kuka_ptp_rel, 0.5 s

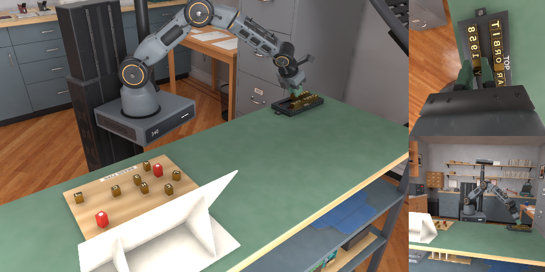R joints -37 43 81 30 36 122, 517 415 920, 14 48 -87, 96 -29 0, 19. Torso joints 469. Base. Camera 975 -764 1442, -53 67 -51, 79 61 -2

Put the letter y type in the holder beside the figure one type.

PTP_REL {A1 -0.10, A2 1.04, A3 0.14, A4 0.83, A5 -1.09, A6 -0.94}
GRIP(29.0)
